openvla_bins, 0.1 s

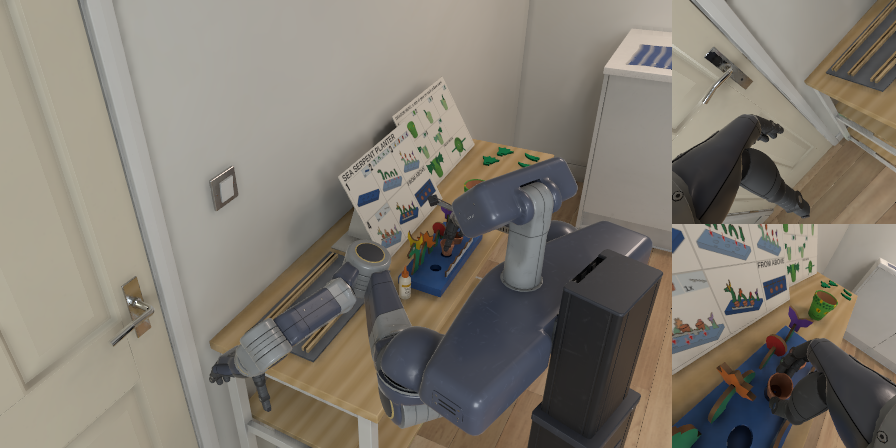R 326 52 1819, -22 78 59, 29 -53 80, 33, tips 14 22 124, 24 69 125, 6 70 125, -10 43 56, -22 42 51. L -173 327 1234, 5 84 55, 69 37 -63, 96, tips 15 12 123, 21 -106 124, 4 -106 125, -13 -107 122, -28 -104 102. Base. Camera 1891, -5 -83 -55

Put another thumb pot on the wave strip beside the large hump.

128 130 129 128 128 128 47 128 128 128 128 128 128 128 128 128 128 128 128 128 128 128 128 128 128 128 128 128 255 128 128 128 128 128 128 128 128 128 128 128 128 128 128 128 128 128 128
